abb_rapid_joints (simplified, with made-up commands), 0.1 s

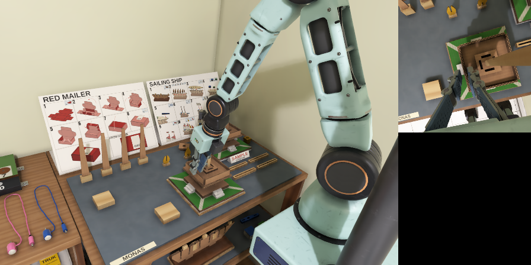R joints -20 21 -11 136 -5 6 16, 443 57 132, 31 -1 -95, -1 -100 1, 16. Torso joints 424. Base. Camera -141 525 674, 69 -55 -48, -59 -81 8
MoveAbsJ [-20.4,20.8,-10.7,135.8,-4.6,6.0,15.8], v10, fine, tool0;
g_MoveTo 16.0;
Set_torso [423.7];
Set_base [0.0,0.0,0.0];

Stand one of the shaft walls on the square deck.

MoveAbsJ [-21.7,20.2,-10.6,131.9,-4.1,11.3,16.5], v200, fine, tool0;
Set_base [0.0,0.1,0.0];
